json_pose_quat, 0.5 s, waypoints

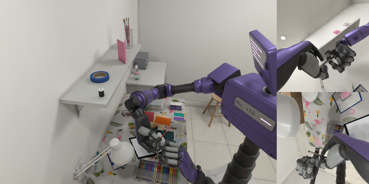R 682 -113 272, -42 90 -10, 19 -2 -98, 0, tips 29 67 196, 32 93 198, 11 78 113, -17 74 101, -38 72 92. L 714 -84 283, 78 -61 -10, 2 18 -98, 12, tips 29 -55 196, 30 -110 198, 11 -76 130, -17 -71 116, -38 -69 104. Camera 1043 527 1149, -28 -79 -54, -94 34 -1
{"right": {"position": [0.682, -0.113, 0.272], "rotation": [0.665, -0.708, -0.219, 0.093], "gripper": 0.000, "thumb": [0.029, 0.067, 0.196], "index": [0.032, 0.093, 0.198], "middle": [0.011, 0.078, 0.113], "ring": [-0.017, 0.074, 0.101], "little": [-0.038, 0.072, 0.092]}, "left": {"position": [0.714, -0.084, 0.283], "rotation": [0.340, -0.273, 0.689, -0.579], "gripper": 0.012, "thumb": [0.029, -0.055, 0.196], "index": [0.030, -0.110, 0.198], "middle": [0.011, -0.076, 0.130], "ring": [-0.017, -0.071, 0.116], "little": [-0.038, -0.069, 0.104]}}

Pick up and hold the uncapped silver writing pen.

{"right": {"position": [0.683, -0.113, 0.272], "thumb": [0.030, 0.070, 0.194], "index": [0.033, 0.090, 0.196], "ring": [-0.018, 0.075, 0.100], "little": [-0.037, 0.071, 0.092]}, "left": {"gripper": 0.004, "thumb": [0.029, -0.060, 0.196], "index": [0.031, -0.103, 0.198], "little": [-0.037, -0.069, 0.105]}}
